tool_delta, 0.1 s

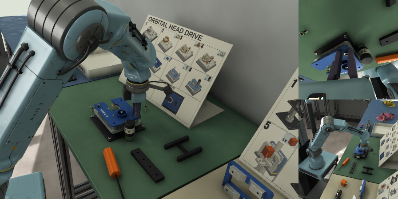R -13 474 694, 1 100 0, 25 0 -97, 16. Base. Camera 542, 3 52 85, 100 -5 0

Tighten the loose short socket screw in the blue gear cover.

R500500500500500500485 B500500500
